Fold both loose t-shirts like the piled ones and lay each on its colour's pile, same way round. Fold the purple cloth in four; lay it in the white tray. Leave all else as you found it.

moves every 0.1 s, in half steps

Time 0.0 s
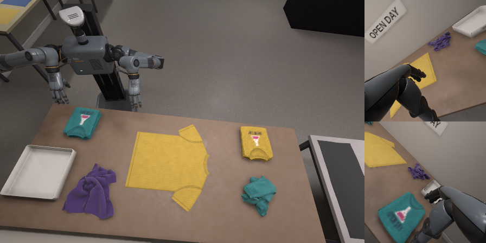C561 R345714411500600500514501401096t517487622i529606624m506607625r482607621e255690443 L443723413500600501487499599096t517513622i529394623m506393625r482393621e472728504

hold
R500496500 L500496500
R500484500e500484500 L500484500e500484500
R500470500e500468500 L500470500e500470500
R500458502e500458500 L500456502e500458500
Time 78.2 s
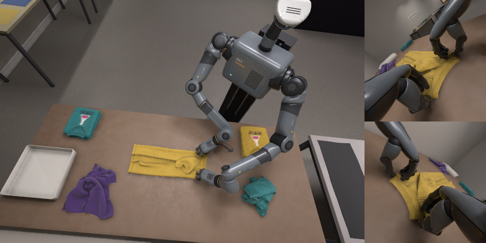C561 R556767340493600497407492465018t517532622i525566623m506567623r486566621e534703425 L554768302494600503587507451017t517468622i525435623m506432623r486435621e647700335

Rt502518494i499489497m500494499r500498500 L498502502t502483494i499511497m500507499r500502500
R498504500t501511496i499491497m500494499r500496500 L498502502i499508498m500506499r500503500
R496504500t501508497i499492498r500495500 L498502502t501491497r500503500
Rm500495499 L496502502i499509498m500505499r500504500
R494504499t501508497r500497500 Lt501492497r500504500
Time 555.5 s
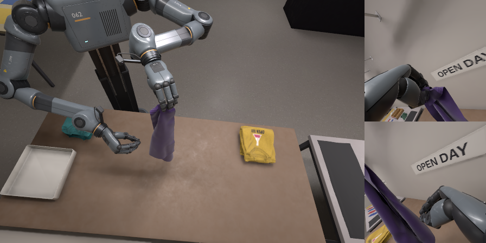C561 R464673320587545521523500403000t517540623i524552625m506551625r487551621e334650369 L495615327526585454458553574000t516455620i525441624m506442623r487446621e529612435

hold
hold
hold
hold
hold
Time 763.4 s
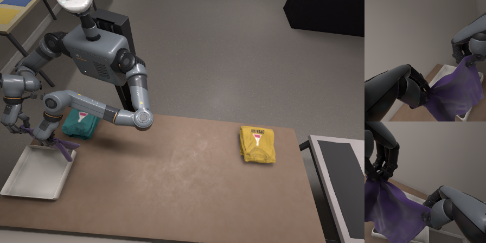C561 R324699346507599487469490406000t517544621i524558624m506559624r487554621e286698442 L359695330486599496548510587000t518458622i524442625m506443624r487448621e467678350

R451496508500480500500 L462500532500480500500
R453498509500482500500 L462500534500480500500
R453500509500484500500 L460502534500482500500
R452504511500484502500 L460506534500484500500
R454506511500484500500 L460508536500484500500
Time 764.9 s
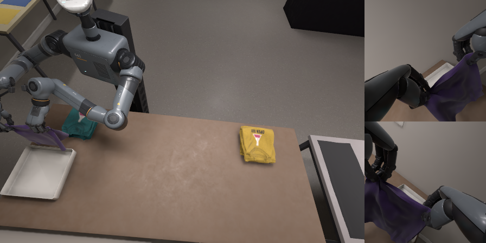C561 R302705350510599489501489401000t517544621i524558624m506559624r487554621e283696461 L340702347488599491517511598000t517458622i524442625m506443624r487448621e435681350

hold
hold
hold
hold
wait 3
R500508500 L500508500
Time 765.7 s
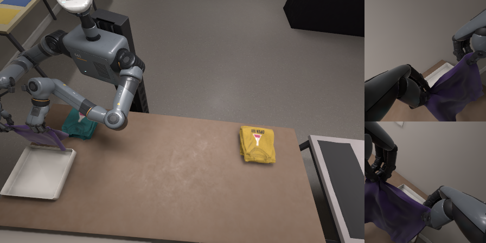C561 R302705350510599489501489401000t517544621i524558624m506559624r487554621e283696461 L340702347488599491517511598000t517458622i524442625m506443624r487448621e435681350

R500518498 L500518498
R501526494 L501526494
R501530490 L501530492
R499530488 L499530488
R500528484 L500528484
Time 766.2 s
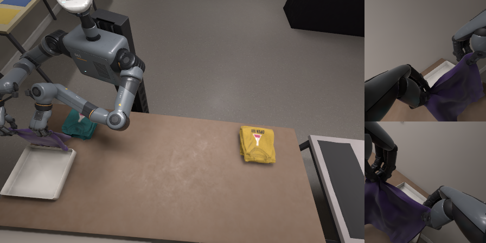C561 R302712348510599490501489401000t517544621i524558624m506559624r487554621e285698461 L340709345488599491517511598000t517458622i524442625m506443624r487448621e437684351

R498524480 L498524480
R499522476 L499522476
R499520474 L500520470
R500518470 L498520468
R498518470 L498520468e506494497
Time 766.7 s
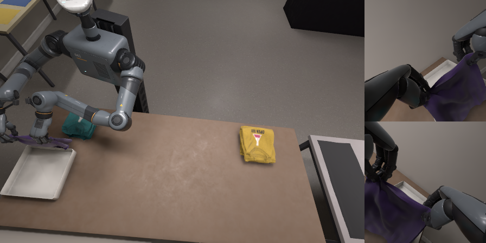C561 R301718341510599490501490401000t517544621i524558624m506559624r487554621e286700456 L340715337488599491517510598000t517458622i524442625m506443624r487448621e439685351

R498518468 L498520468
R498518470 L498518468
R497520471 L498520468
R499518472 L498520470
R499520474 L497520471
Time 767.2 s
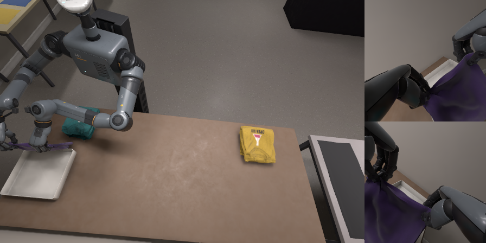C561 R301723332510599490501490401000t517544621i524558624m506559624r487554621e287702449 L339721328488599491517510598000t517458622i524442625m506443624r487448621e440685351

R497518473 L499520472
R499520474 L497520473
R499518474 L497522471
R499520474 L497522471
R497520473 L499522472
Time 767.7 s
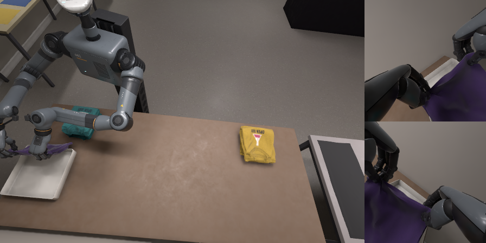C561 R300728326510599490501490401000t517544621i524558624m506559624r487554621e289703442 L339726321488599491517510598000t517458622i524442625m506443624r487448621e440686351

R497520473 L499520472
R499518474 L497520471e496498500
R499520476 L497522473e496496500
R499520476 L497522473
R499520474 L499524474
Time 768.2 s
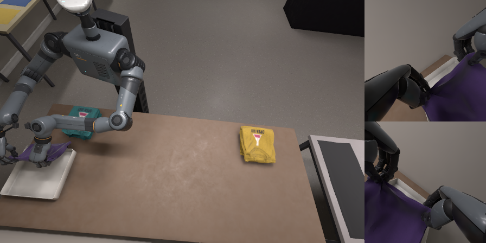C561 R300734319510599490501490401000t517544621i524558624m506559624r487554621e292703436 L338732314488599491517511598000t517458622i524442625m506443624r487448621e439686351

R497522475 L499524474
R499522476 L499524474
R499520476 L497524473
R499520476 L497522475
R498518480 L498518480
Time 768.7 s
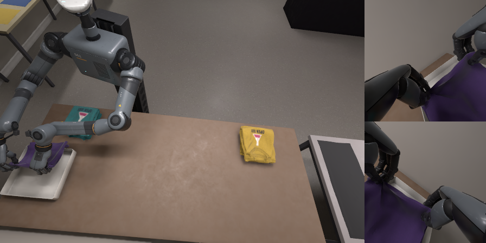C561 R299740312510599490501490401000t517544621i524558624m506559624r487554621e295704430 L337738307488599491517511598000t517458622i524442625m506443624r487448621e437688352

R497512488 L500514486
R501504494
L500502498500498500500
hold
L500498500
hold
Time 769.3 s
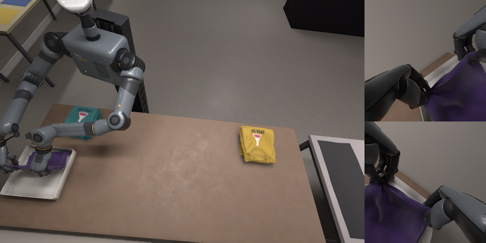C561 R299741310510599489501489401000t517544621i524558624m506559624r487554621e296704428 L337740305488599491516511598000t517458622i524442625m506443624r487448621e436688353

hold
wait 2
R498506496 L500506496
R499512490 L501512490
R500516484 L500520486
R500520480 L500524482
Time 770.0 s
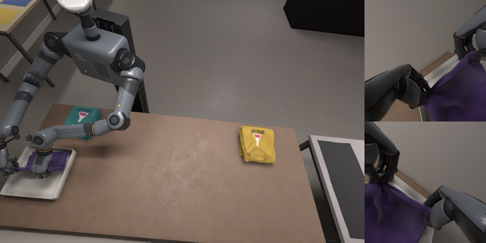C561 R299744308510599490501489401000t517544621i524558624m506559624r487554621e297704427 L337743302488599491516510598000t517458622i524442625m506443624r487448621e435689353

R501522478 L500524480
R501522478 L500524480
R500520480 L500524482
R500522482500500502500 L498524482
R500520482 L498522482
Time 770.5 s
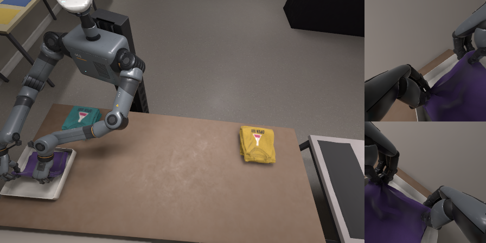C561 R299750302510599490501490401000t517544621i524558624m506559624r487554621e300703421 L337750297488599491516510598000t517458622i524442625m506443624r487448621e432690355

R500518482 L500522482500500498500e488498503
R498518484 L500520484e486498502
R498518484 L498518484500502500500e487500505
R500518484500498502500 L498520486
R500518486 L500520486
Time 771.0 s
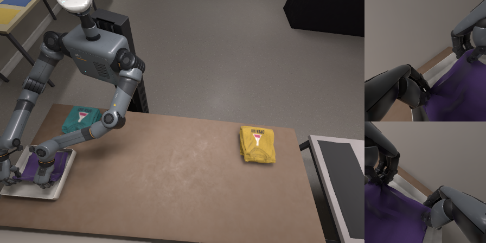C561 R298755298509599490502490401000t517544621i524558624m506559624r487554621e304702415 L337755292489599492518510598000t517458622i524442625m506443624r487448621e429691356

R500516486 L500518486
R498516486 L499518488498502500500
R499514488 L497518490
R501514490 L499516490
R499514490 L499514490
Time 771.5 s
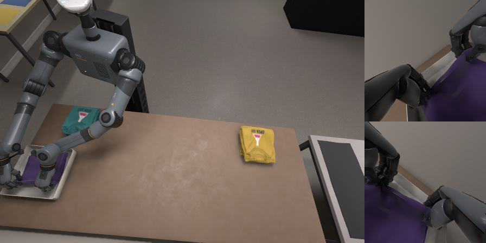C561 R298760294509599490502490401000t517544621i524558624m506559624r487554621e307701410 L336760289489599491519511598000t517458622i524442625m506443624r487448621e425692358

R499514492 L501514492
R501510494 L501512494
R501506494 L498510496
hold
R500500500
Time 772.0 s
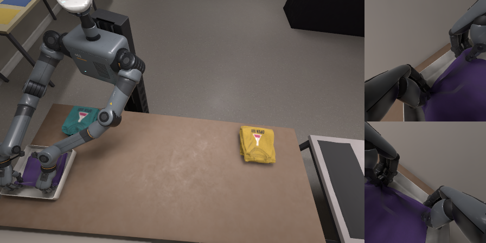C561 R298762293509599490502490401000t517544621i524558624m506559624r487554621e309699407 L336762287489599491519511598000t517458622i524442625m506443624r487448621e422693360

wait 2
R500500502t503518492i499487495 Lt503480491i499515494m500507497
R500500502498500500500t503516494i499488496m500494498 Lt502484493i499513495m500506497
R500500502t502510496i499491497m500496499r500501500 Lt501489496i499510497m500504498r500498500
R500500502498500500500t501498500i500498499m500499500r500504500 L502500502t501500500i500503499m500500499r500494500
R500498502496500500500t500488502i500503500m500503500r499508500 L502498504t500509502i500497500m500495500r499493500
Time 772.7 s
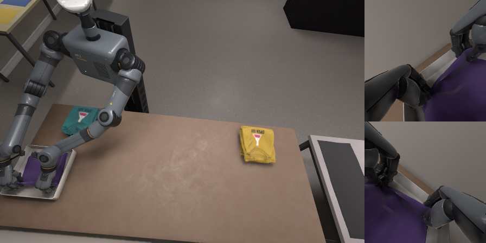C561 R298762293509599489502489401000t516543621i524558624m506559624r487555621e309700408 L336762288489599491519511598000t517459622i524442625m506443624r487446621e422693360

Ri500502500m500501500r500505500 Lt500508502i500498500m500497500r499494500
R500500502498500500500t500485502i501508501m500506500r499507500 L500498504t499513501i501492500m500493500r499491500
R500500502496500502500t500495500i500503500m500502500r500502500 L500498504t500504500i500497500m500498500r500496500
R502498502490500503500t500494500i501506500m500506500r499506500 L502490504t500505500i501495500m500495500r499494500
R502496500484502502500t500499500i500502500m500502500r500502500 L503478506498500498500t500502500i500498500m500498500r500498500
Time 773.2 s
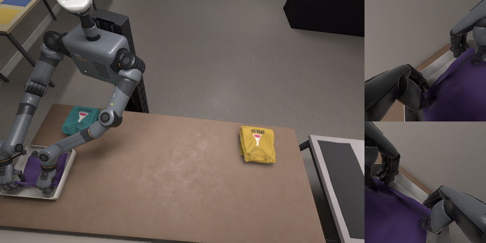C561 R298762293508598484502484401018t517529623i525564624m506564624r486564621e308702411 L337761289489599491518511598017t517470624i525436625m506436624r486436621e424693359

R502492500480504502500t500495500i501506500m500506500r499506500 L503468508496502498500t500504500i500496500m500496500r500496500
R502490498477506503500t500497500i500502500m500503500r500503500 L503462508496502500500t500502500i500498500m500498500r500498500
R502492498481504504500t500494500i501506500m500506500r499506500 L505464509496502500500t500502500i500498500m500498500r500498500e526486483
R504494496486502502500t500497500i500502500m500502500r500502500 L507468509496502498500
R502494496488502501500t500494500i501506500m500506500r499506500 L509472509498504498500
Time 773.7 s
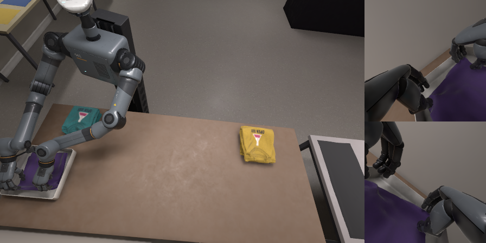C561 R298760292504594467499467406032t517523623i526571625m506571624r485571621e308709418 L338752291490599487520514597025t517474624i525433625m506432624r486432621e430690355

R502494496490502501500t500498500i500502500m500502500r500502500 L511474511498504500500t500501500
R500496498492502501500t500493500i501506500m500507500r499507500 L513476512
R502496498494502501500t500497500i500502500m500502500r500502500 L515478512498502500500
R502496498494500501500t500493500i501507500m500507500r499507500 L514478514
R502498498492500501500t500498500i500502500m500502500r500502500 L516480514498502500500
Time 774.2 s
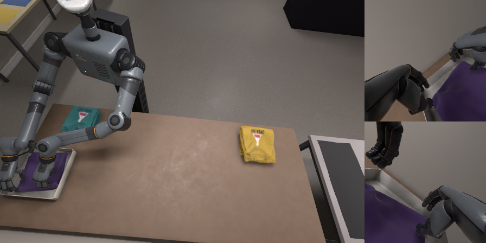C561 R299758291503592460498460408044t516516623i526577625m506578624r485578621e310711419 L341746294490599486522516596026t517474624i525432625m506432624r486432621e437689353

R500496496492502501500t500493500i501507500m500506500r499506500 L517480512498504500500
R500496496492502501500t500498500i500502500m500501500r500501500 L516480514498504498500
R500496496t500493500i501506500m500506500r499506500 L516482514
R501498494496500500500t500498500i500501500m500502500r500502500 L517484512e523490495
R501498492t500493500i501506500m500507500r499507500 L514484514500500500500e521488494
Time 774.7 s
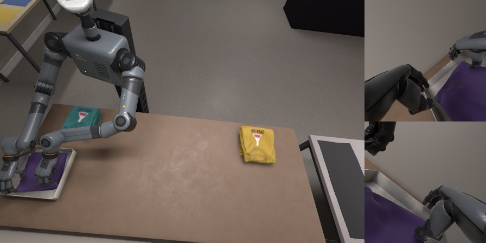C561 R299757290502589455498455411058t516509623i527584625m506584625r484584621e311712419 L346741298491598485525517595026t517474624i525432625m506432624r486432621e444687351

R501498492498500500500t500498500i500502500m500502500r500502500 L515484512
R501498492t501494500i501507500m500507500r499506500 L516486514
R499498492498500500500t501498500i500502500m500502500r500502500 L516486514
R499498492t500493500i501506500m500506500r499506500 L513488512
R501498494t500495500 L507492507
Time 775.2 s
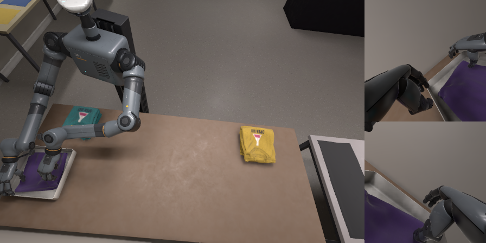C561 R299757287502588453498453412070t517503624i528590625m506590625r484590621e312710417 L350737301491598485524517595026t517474624i525432625m506432624r486432621e449686350

R500500496 L504496504
hold
hold
hold
R500490502 L504494502t500501500i500498500m500498500r500498500
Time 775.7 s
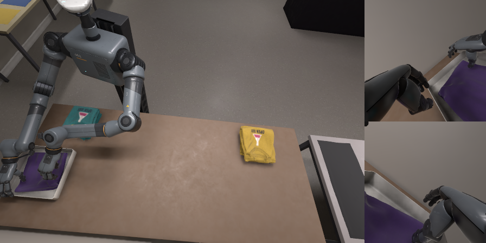C561 R299757287502588453498453412077t517500624i528593625m506594625r483594621e312710417 L350737302491598485525517595026t517474624i525432625m506432624r486432621e450686350

R500480502502500500500 L507490505t500503500i500497500m500497500r500497500
R500468502504500500500 L513486510500500498500t500504500i500496500m500496500r500496500
R502460502506500501500 L516482516t500503500i500498500m500498500r500498500
R502456504506500501500 L518478518502500498500t500504500i500496500m500496500r500496500
R499456508506502501500 L520478518502500496500i500498500m500498500r500498500
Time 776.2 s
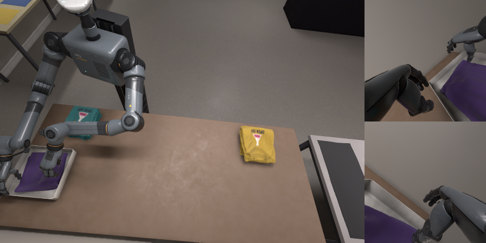C561 R299747288502590457498457410077t517500624i528593625m506594625r483594621e309709418 L354732305492599486525516596036t517479624i526427625m506427624r485427621e454684350

R494452515510502501500 L520476520t500505500i500495500m500495500r500495500
R489450523512502499500 L521476525500502496500t500502500i500498500m500498500r500498500
R482446536514504500500 L525476527t500505500i500495500m500495500r500495500e527484497
R476444548514504502500e458488529 L525474529502502498500t500502500i500498500m500498500r500498500
R471444557514504502500 L525472529502502496500t500506500i501495500m500495500r500495500
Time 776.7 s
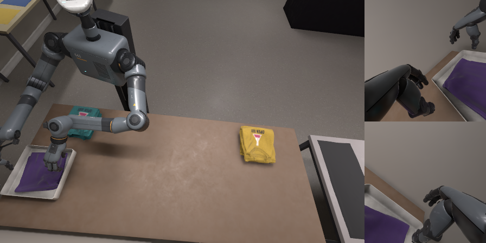C561 R294733297500595467495467406077t517500624i528593625m506594625r483594621e302707423 L360726312494599487526514595046t516484624i526422625m506422624r485422621e461681349

R468448563514504502500 L525474531502502496500t500502500i500498500m500498500r500498500
R470452563516504502500 L523476529502502496500t500506500i501494500m500494500r499494500
R475458561516502500500 L523478527502502496500t500502500i500498500m500498500r500498500
R479462558514502500500 L521480525t500506500i501494500m500494500r499494500
R483468556512504499500 L520482522500502498500t500502500i500498500m500498500r500498500
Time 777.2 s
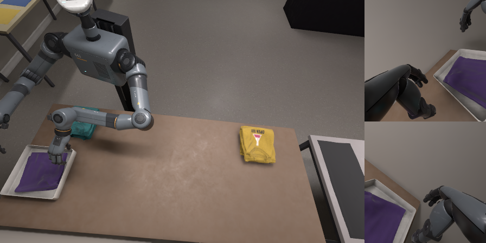C561 R287722314498598480492480402077t517500624i528593625m506594625r483594621e293703433 L367720319496599488528512595059t516491624i527415625m506415624r484415621e467679350

R488472555510504499500 L518482522502504498500t500507500i501494500m500494500r499494500
R487476557510504499500 L518484522t500502500i500498500m500498500r500498500e520482500
R489478557510504499500 L516486522502504500500t501507500i501494500m500493500r499493500e518486502
R491482555508504499500 L514486518t501503500i500498500m500498500r500498500
R495488546506504499500 L513490514502502498500t500506500i501495500m500495500r500495500
